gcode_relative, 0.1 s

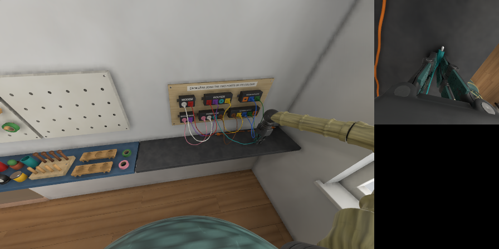R 690 -615 738, 1 0 -100, -99 -12 -1, 12. Base. Camera 134 -12 1433, 76 -10 -65, -13 -99 0

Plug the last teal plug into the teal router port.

G91 G1 X-0.1 Y0.2 Z2.3 A0.0 B0.0 C0.0 S0.4
